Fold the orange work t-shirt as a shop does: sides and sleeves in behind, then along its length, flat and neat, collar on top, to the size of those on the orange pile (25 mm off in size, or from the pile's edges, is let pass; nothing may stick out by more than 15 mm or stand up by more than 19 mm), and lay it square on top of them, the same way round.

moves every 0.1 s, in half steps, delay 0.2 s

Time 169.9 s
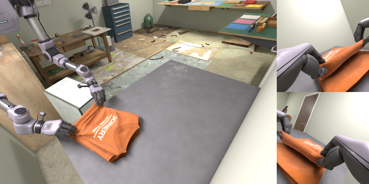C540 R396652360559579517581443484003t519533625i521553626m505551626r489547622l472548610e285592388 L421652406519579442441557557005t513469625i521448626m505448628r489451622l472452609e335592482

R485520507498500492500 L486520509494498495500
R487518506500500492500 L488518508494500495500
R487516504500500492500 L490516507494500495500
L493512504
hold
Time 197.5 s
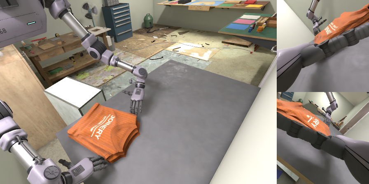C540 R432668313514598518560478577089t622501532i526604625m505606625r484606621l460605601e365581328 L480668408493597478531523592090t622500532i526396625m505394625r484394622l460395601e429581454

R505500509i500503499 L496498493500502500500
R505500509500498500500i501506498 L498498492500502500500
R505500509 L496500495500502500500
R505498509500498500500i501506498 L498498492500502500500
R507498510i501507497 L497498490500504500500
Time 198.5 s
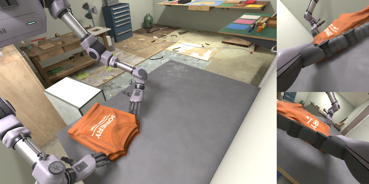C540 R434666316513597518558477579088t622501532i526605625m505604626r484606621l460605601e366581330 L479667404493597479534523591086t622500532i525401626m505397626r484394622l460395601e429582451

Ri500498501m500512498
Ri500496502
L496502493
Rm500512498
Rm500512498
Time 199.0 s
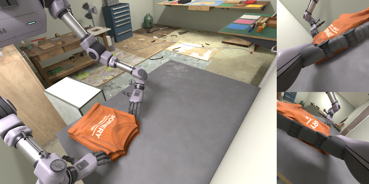C540 R435666317514597518558477578088t622501532i526607624m505601625r484606621l460605601e366581331 L478666404493597479535523591086t622500532i525401626m505398626r484394622l460395601e428582451

hold
Ri500499501m500512498
Ri500496502
Ri500498501
Rm500511498
Ri500498501
Ri500497501
Rm500509499
Ri500499500m500508499
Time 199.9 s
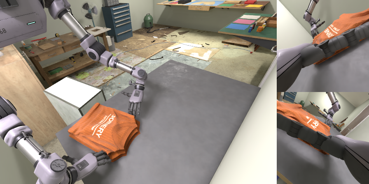C540 R435666317513597518558477578089t622501532i526605624m505604624r484606621l460605601e366581331 L478666403492597478535523591088t622500532i526397625m505397626r484394622l460395601e428582451

Ri500502499m500507499
Ri501506498m500506500
Ri501506498m500505500
Rm500503501
Ri500502499
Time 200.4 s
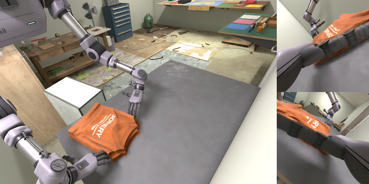C540 R435666317513597518558477578088t622501532i526603625m505605625r484606621l460605601e366581331 L478666403492597478535523591089t622500532i526397625m505395625r484394622l460395601e428582451

hold
Ri500499500m500498501 Li500497499
Ri500497501m500496501
Rm500494501 Li500498499
Ri500497501m500493500
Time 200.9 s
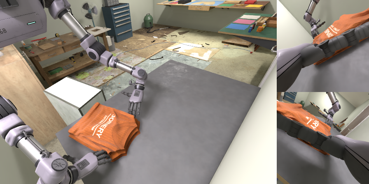C540 R435666318513597518558477578091t622501532i526606624m505609625r484606621l460605601e366581331 L478666403492597478535523591091t622500532i526395625m505393625r484394622l460395601e428582451

Ri499495502m500493500 Li500501500
Rm500493500 Li500502501
R496502495i499495502m500495501 L498504501i500503501
R493502492i500499500m500497501 L501504504i500501501
R490502488i500503499m500500502 L502504508503498501500i500499500
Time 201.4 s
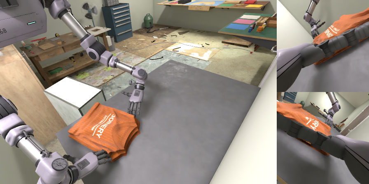C540 R435666318514597519558477578087t622501532i526602625m505604625r484606621l460605601e366581331 L478666403492597478535524591092t622500532i526394624m505393625r484394622l460395601e428582451

R489500487i500505498m500502501 L504502513
R489500485498502501500i500502499m500502501 L507502517502496499500
R488500483i500501500m500501500 L508500518
R488498483500502500500i500498501m500500499 L508500518502496499500
R492496482500502500500i500499501 L509498516
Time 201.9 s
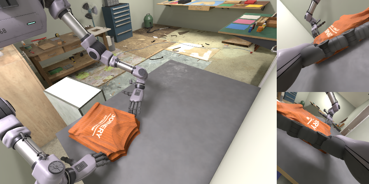C540 R434666315513597518558478578090t622501532i526605624m505607626r484606621l460605601e365581330 L479666405492597478534524591093t622500532i526395624m505390625r484394622l460395601e429581452

R493496483i500501500 L507498517
R491498486500502500500 L507498517500498500500
R491498486 L507500515500496500500
R492500488500502500500 L506500513
R495498491 L503500510
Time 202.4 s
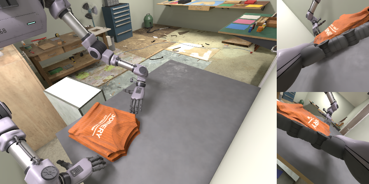C540 R431665311514597518559478577090t622501532i526605625m505607625r484606621l460605601e363581327 L481666410493597478532523592091t622500532i526395624m505393625r484394622l460395601e429581455

hold
hold
hold
R492492502499504503500 L494490502502496499500
R483482507497508505500 L485480507504492501500
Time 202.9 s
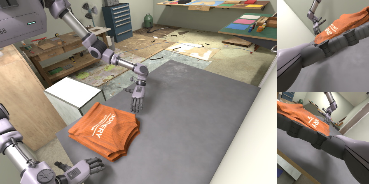C540 R430665309514597518560478577090t622501532i526606624m505607625r484606621l460605601e362581326 L482666412493597478530523592091t622500532i526395624m505393625r484394622l460395601e430581457

R473476513495512506500 L474476512506488500500
R473472515495514506500 L474472510508486500500
R473466515495516506500 L474466510508484498500
R469464516495516506500 L470464512508484500500
R468460518494516506500 L467462515508482500500
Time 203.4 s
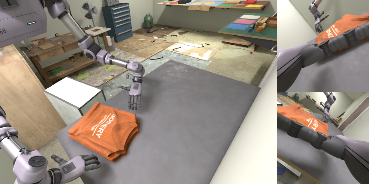C540 R425659311511599513568483571090t622501532i526606624m505607625r484606621l460605601e350587332 L477660414495598483522517596091t622500532i526395624m505393625r484394622l460395601e418587464

R468460518494518506500 L469460514508482500500
R468458518495518506500 L469458514508482500500
R466460519496518508500 L466458513508482500500
R467460517494518508500 L468460512508484500500
R470462518494516506500 L470462512508484500500
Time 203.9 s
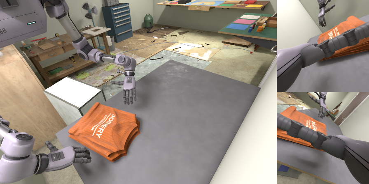C540 R415647316506600506580492559090t622501532i526606624m505607625r484606621l460605601e329590342 L468648418498600491504509600091t622500532i526395624m505393625r484394622l460395601e398590475

R471464515495516506500 L472466511508484500500
R473470513495514506500 L474470510508486500500
R478474511495512506500 L478474509508488498500
R484478509497510505500 L483478507506490498500
R489486506 L491486505
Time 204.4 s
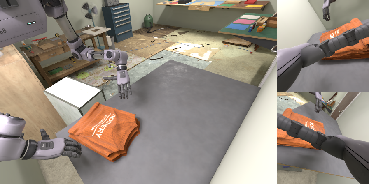C540 R407639319501600500588499547090t622501532i526606624m505607625r484606621l460605601e320590349 L461639421500600498490502600091t622500532i526395624m505393625r484394622l460395601e387590478

L496496501
L500500500
hold
Lt500499500
Lt501488505i501493497m500497500r500499500
Lt495454522i502482491m500488497r499492497l499497498
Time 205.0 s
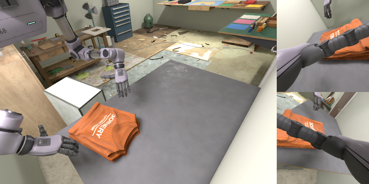C540 R406637320500600500589500545090t622501532i526606624m505607625r484606621l460605601e318590350 L459637422500600500488500599091t622500532i526395624m505393625r484394622l460395601e385590478

Lt473424535i503470480m500471491r498484494l498493494
Lt445416534i503472478m500462482r497471483l498489491
Lt445442521m500473485r497474482l496485485
Lt461471509i501494493m500486489r498481485l497489489
Li500496496m500492492r499491491
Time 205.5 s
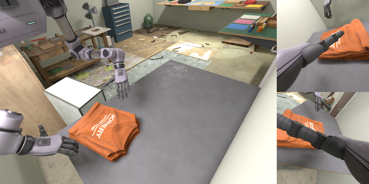C540 R406637320500600500589500545090t622501532i526606624m505607625r484606621l460605601e318590350 L459637422500600500488500599040t589415569i530363603m505358612r481370611l458388596e385590478

Lt490496501r500496495l499496495
Lt492497500i500498498l499497497
Rt501513507i501506497m500503500r500501500
Rt496542521i502516492m500516497r499508498l500502499 Li500500499l500498497
Rt476572533i503529481m500532489r498516493l499505496 Ll500498497
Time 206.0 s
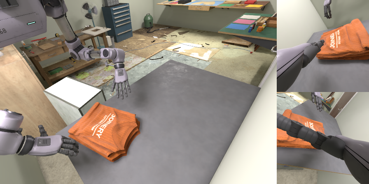C540 R406637320500600500589500545090t622501532i526606624m505607625r484606621l460605601e318590350 L459637422500600500488500599030t557397574i530357597m505347602r480356598l456379587e385590478

Rt445582534i503527480m500532485r497529484l497512490 Ll500499499
Rt442561522m500528481r497526483l497513487
Rt455533510i501506494m500515488r498515489l498508492 Ll500501501
Ri501505494m500509492r499509491l499504496
Rt490505501r499506494l499503496
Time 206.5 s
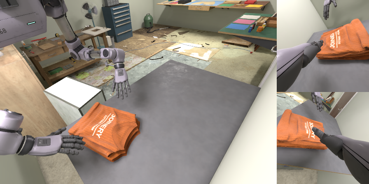C540 R406637320500600500589500545035t580591572i530638603m505644610r481635607l457617592e318590350 L459637422500600500488500599030t556396574i530357596m505346602r480356597l456377585e385590478

R501502504t495502500 L499502498
R507512517501498497500l499503497 L495512491496502501500
R512520532504494492500 L489524485490506501500
R516526539505494490500 L486530483487506500500
R517526541505494490500l500502497 L486530481487506500500
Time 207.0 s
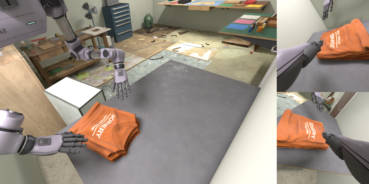C540 R407638321500600500589499546029t556604574i530643597m505653602r480645598l456619589e319590351 L459638421500600499488501599030t556396574i530357596m505346602r480356597l456378585e385590478

R517526541506494492500 L488528481489506499500
R516524539506494492500l500500499 L490528482489506499500
R516524539505494490500 L488528481487506500500
R516524539505494490500 L488528481487506500500
R516526539508492491500 L488528481487506500500
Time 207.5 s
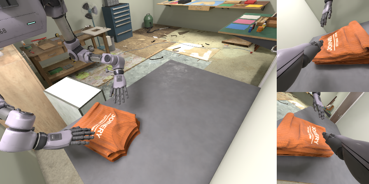C540 R412645333509599506585489551029t556604574i530643597m505653602r480645598l456622585e323591361 L455647415500599487495513599030t556396574i530357596m505346602r480356597l456378585e384590476

R518526538508492491500 L488530481487508500500
R516526539505494490500 L488530481487508500500
R515524541505494490500 L488530483489506499500
R515526541506494492500 L488530483489506499500
R518524538506494492500 L488528481487506500500
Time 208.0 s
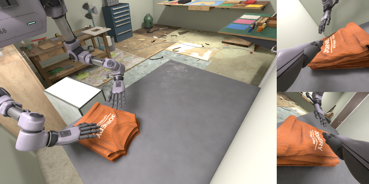C540 R416652344517598513580479555029t556604574i530643597m505653602r480645598l456622585e326592367 L452655410499597476501524597030t556396574i530357596m505346602r480356597l456378585e385591473

R518526538505494490500 L488528481487506500500
R516524537505494490500 L488530483490506501500
R510522524505494494500 L492528488492504500500
R506518506503496497500 L500522494494502500500
R504518499501496497500 L501522497496502501500
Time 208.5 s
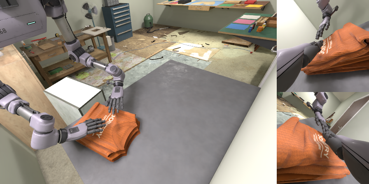C540 R421659355524595519575470558029t556604574i530643597m505653602r480645598l456622585e330592370 L449662404498594466507534594030t556396574i530357596m505346602r480356597l456378585e388591470

R503518501501496497500 L499524498496502501500
R503516501501496497500 L501524497496502499500
R503516501503496497500 L501524497
R503518501 L501522497496502501500
R503518501502496499500 L501522497496502501500
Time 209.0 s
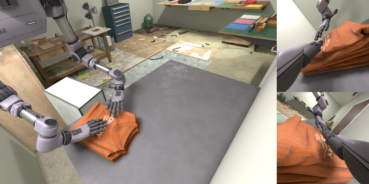C540 R422663355526594521572467561029t556604574i530643597m505653602r480645598l456622585e333592366 L449669403497593462508538592030t556396574i530357596m505346602r480356597l456378585e392592468

R504518501501496497500 L502524499496502501500
R504514499501496497500 L501524497
R500510500 L499514498498502501500
hold
hold
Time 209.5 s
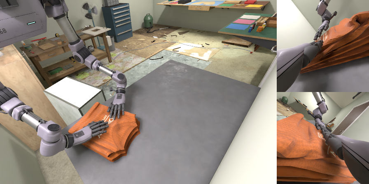C540 R423667355526594523570465563029t556604574i530643597m505653602r480645598l456622585e335592364 L449675403496591460509541591030t556396574i530357596m505346602r480356597l456378585e397591466

L500500500
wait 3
R498506494
R495510491
R494512487
R494514487
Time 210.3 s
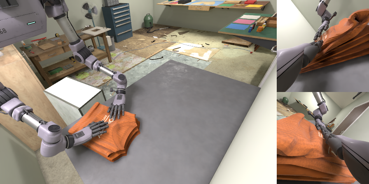C540 R422668355526594524570465563029t556604574i530643597m505653602r480645598l456622585e336592363 L449675403495591459510541591030t556396574i530357596m505346602r480356597l456378585e398591466

R494514489
R492512488
R491508484
R490502480
R489500478
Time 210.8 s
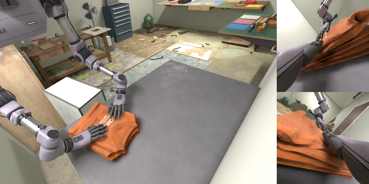C540 R421672352526594524570465563029t556604574i530643597m505654602r480645597l456622585e336592360 L449675403495591459510541591030t556396574i530357596m505346602r480356597l456378585e397591466

R487502479
R487502479
R490500480r500499500
R489500478
R487502479
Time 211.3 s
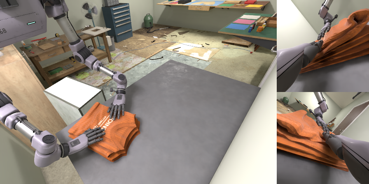C540 R418672346527594524569465563030t556604574i530643597m505654602r480645597l456622585e334592354 L449675403495591459510541591030t556396574i530357596m505346602r480356597l456378585e398591466

R487502479m500499501
R487502479
R489502478
R490500480
R489500478m500498501
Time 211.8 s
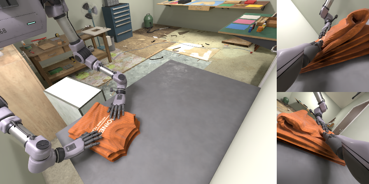C540 R415672341526594524569465563030t556604574i530643596m505654601r480644597l456622585e332592351 L449675403495591459510541591030t556396574i530357596m505346602r480356597l456378585e398591466

R489500478i500499501
R490502480m500500499
R488500481m500501499
R488494483m500501500
R486488483
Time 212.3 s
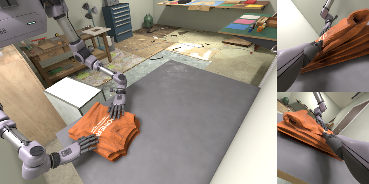C540 R412672335526594523570465563028t556604574i530643597m505652602r480644597l456622585e330591345 L449675402495591459510541591030t556396574i530357596m505346602r480356597l456378585e398591466

R487484485i500501500
R488482487
R487484485
R488486487
R493490492
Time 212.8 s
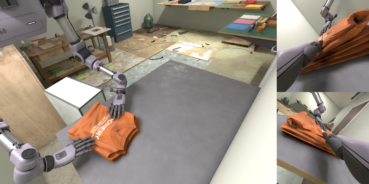C540 R409669331526594523570465563029t556604574i530644597m505653602r480644597l456622585e326590343 L449675403495591459510541591030t556396574i530357596m505346602r480356597l456378585e398591466

hold
hold
hold
hold
R501490497499502503500 L501488502502498499500
R501480496497504505500 L501474504506498498500
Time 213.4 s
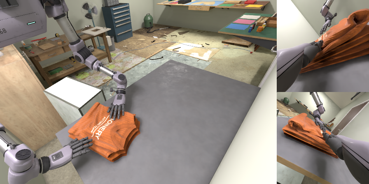C540 R407667329526594523570465563029t556604574i530644597m505653602r480644597l456622585e324590342 L449675403495591459510541591030t556396574i530357596m505346602r480356597l456378585e398591466

R500476494497504505500 L502468506508498500500
R500476494497504503500 L504468505506498500500
R503474495495506504500 L506468505506498498500
R501474496495506506500 L504468507506498500500
R502472493496508508500 L509464510509496501500
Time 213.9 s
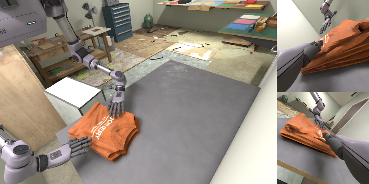C540 R407662328524595520573469561029t556604574i530644597m505653602r480644597l456622585e320589343 L450668404497593464508536593030t556396574i530357596m505346602r480356597l456378585e391592469

R508468485495510510500 L519462513513492500500
R510466484493512511500 L524462516515488500500
R508468485493512511500 L524462517515488502500
R506468486493512513500 L521462519515488502500
R507468483493512513500 L522462516515488502500
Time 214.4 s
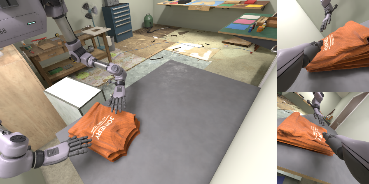C540 R409654325518598513580478556029t556604574i530644597m505653602r480644597l456622585e318589345 L454658407498596473502527596030t556396574i530357596m505346602r480356597l456378585e388591472

R507466483493510511500 L524462516515488500500
R507468483493510511500 L524462516515488500500
R509468482493512513500 L522460516515488502500
R508468485493512513500 L522462516515490502500
R508468485495512510500 L524462516515490502500
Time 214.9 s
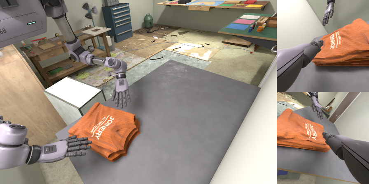C540 R410645320508600506587490548029t556604574i530644597m505653602r480644597l456622585e320590347 L460648413499599487491513599030t556396574i530357596m505346602r480356597l456378585e387591472

R507468483493512511500 L522462516515488502500
R509468482493512513500 L521462514515488502500
R510468484493510513500 L521464514515488502500
R508468485493510511500 L524464516515490500500
R506470486495510510500 L521464514515490500500
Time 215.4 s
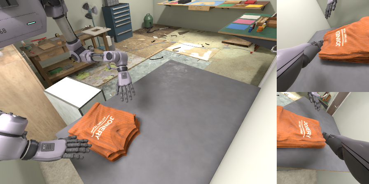C540 R412637316497600500593502538029t556604574i530644597m505653602r480644597l456622585e326591348 L466638417498600500480499598030t556396574i530357596m505346602r480356597l456378585e390591471

R504482492498508507500 L512478511
R503492495
hold
hold
hold
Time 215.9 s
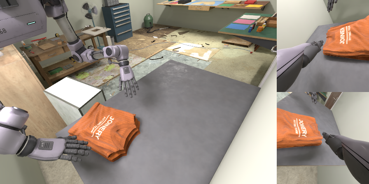C540 R413632313492600498594509532029t556604574i530644597m505653602r480644597l456622585e330592349 L469632420498600508474492596030t556396574i530357596m505346602r480356597l456378585e392591470

hold
R504514505501492497500 L498512494498506501500
R510528512503484495500 L496526489496514501500
R512534513504482492500 L495532485494518500500
R512534513506482492500 L496532487494516500500
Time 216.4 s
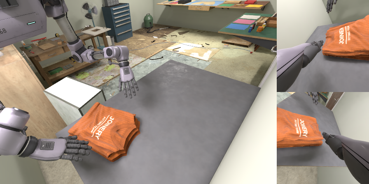C540 R414635314493600498593507537029t556604574i530644597m505653602r480644597l456622585e330592349 L469635419498600507479493598030t556396574i530357596m505346602r480356597l456378585e393591469

R511534513506482492500 L494532487494516500500
R511532513506482492500 L494530487492518500500
R511532513506482492500 L496530487492518500500
R511532513506482492500 L496530487494516500500
R512532513504482492500 L495530485494516500500
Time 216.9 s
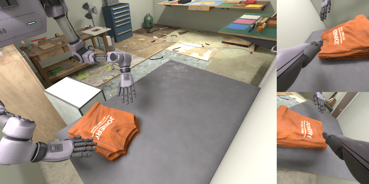C540 R417643318500600503585498552029t556604574i530644597m505653602r480644597l456622585e332591347 L468643415499600501495499600030t556396574i530357596m505346602r480356597l456378585e395591468

R512532513504482492500 L494530487494516500500
R512532513506482492500 L496530487494516500500
R511532513506482492500 L496530487494516500500
R511532513504482492500 L493530485492518500500
R511534513504482492500 L494530487492518500500
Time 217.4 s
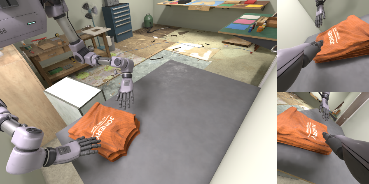C540 R420651321506600507576491564029t556604574i530644597m505653602r480644597l456622585e336591346 L466651412498600496509504600030t556396574i530357596m505346602r480356597l456378585e398591465

R512532513506482492500 L496530487494516500500
R512530511506484494500 L496528487494516500500
R509526508503488497500 L497524490496512499500
R504524505 L499522496
R501522502500496500500 L501520497500502500500
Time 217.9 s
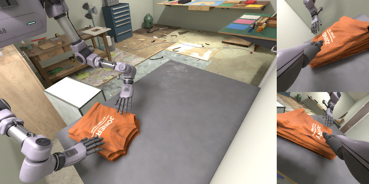C540 R423660325511599513564483575029t556604574i530644597m505653602r480644597l456622585e343590343 L465658408497599490524511596030t556396574i530357596m505346602r480356597l456378585e402591461

R501520497500496500500 L501522497500504500500
R506518498500496500500 L503520497500504500500
R504520499 L501518497500504500500
R503522501500496500500 L499520498502504499500
R502520499500496500500 L501520496
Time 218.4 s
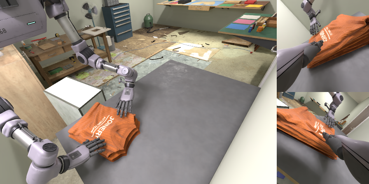C540 R424666325510599514561483578029t556604574i530644597m505653602r480644597l456622585e349589342 L465664407497599489528511595030t556396574i530357596m505346602r480356597l456378585e406590458

R502520499500496500500 L503520495500504500500
R502518499 L501518497
R501512502500498500500 L499512498500502500500
hold
Li500500501m500501501
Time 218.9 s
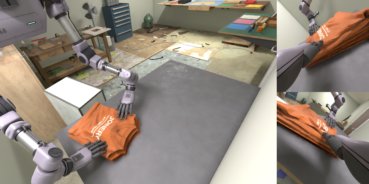C540 R425671325510598514559482579030t556604574i530644597m505654602r480644597l456622585e353588340 L466669406497599490531511595030t556396574i530357596m505346601r480356597l456378585e409590456

Rr500501500
hold
hold
R499502496r500499501 L501502502m500502501
R500502492 L503502503i500500499
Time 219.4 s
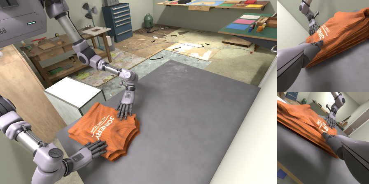C540 R424671325510598515558482579030t556604574i530644597m505654601r480645597l456622585e353588340 L466669406497599489531511594030t556396574i530357597m505346601r480356597l456378585e409590455

R499500490 L504500501m500502502
R497500490 L504500501
R497502490i500499500m500498502 L504500501
R497502490i500500499 Li500500501
R497500490m500498503 L504502501
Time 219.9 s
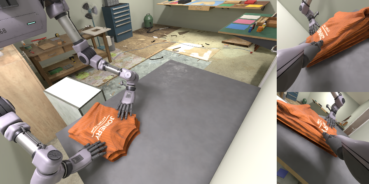C540 R424671323510598514558482580030t556604574i530644597m505654601r480645597l456622585e354588338 L466669406497599490531511594030t556396574i530356596m505346601r480355597l456378585e410589455

R497500490i500500499m500498503 L503502503i500501501m500502502
R500502492i500499500m500497503 L505500503m500502503
R500502492i500499501m500497503
R499500490i500499502m500497503 L504502501
R497500490 L504502501
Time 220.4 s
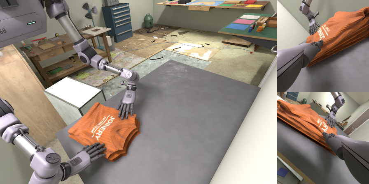C540 R424671321510598515558482580030t556604574i530643596m505654601r480645597l456622585e354587336 L467669407497599490531511594030t556396574i530357597m505346602r480355597l456378585e411589455

Ri500500501m500497504
hold
Rm500497503
hold
Rm500497503 Lm500503503
